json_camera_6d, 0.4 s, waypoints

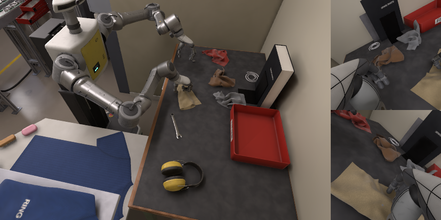R 113 -122 1219, 1 62 78, 99 -10 8, 43, tips 13 12 129, 16 94 131, 7 47 80, -10 43 72. L 131 -351 1259, -9 72 69, -99 -14 1, 54, tips 13 -16 134, 25 -86 135, 7 -86 135, -11 -86 132. Base. Camera 1820, -1 -62 -78
{"right": {"position": [0.113, -0.122, 1.219], "rotation": [-0.127, -0.775, 0.619, 0.992, -0.103, 0.075], "gripper": 0.043, "thumb": [0.013, 0.012, 0.129], "index": [0.016, 0.094, 0.131], "middle": [0.007, 0.047, 0.080], "ring": [-0.010, 0.043, 0.072]}, "left": {"position": [0.131, -0.351, 1.259], "rotation": [-0.107, 0.683, -0.723, -0.990, -0.142, 0.012], "gripper": 0.054, "thumb": [0.013, -0.016, 0.134], "index": [0.025, -0.086, 0.135], "middle": [0.007, -0.086, 0.135], "ring": [-0.011, -0.086, 0.132]}, "base": [0.000, 0.000, 0.000]}

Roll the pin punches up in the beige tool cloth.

{"right": {"position": [0.111, -0.140, 1.205], "rotation": [-0.127, -0.804, 0.581, 0.992, -0.101, 0.078], "gripper": 0.052, "thumb": [0.011, 0.005, 0.133], "index": [0.016, 0.099, 0.136], "middle": [0.007, 0.047, 0.079], "ring": [-0.010, 0.043, 0.072]}, "left": {"position": [0.130, -0.351, 1.259], "rotation": [-0.107, 0.683, -0.722, -0.990, -0.141, 0.013], "gripper": 0.054, "thumb": [0.013, -0.016, 0.134], "index": [0.025, -0.085, 0.135], "middle": [0.007, -0.085, 0.135], "ring": [-0.011, -0.086, 0.132]}, "base": [0.000, 0.000, 0.000]}
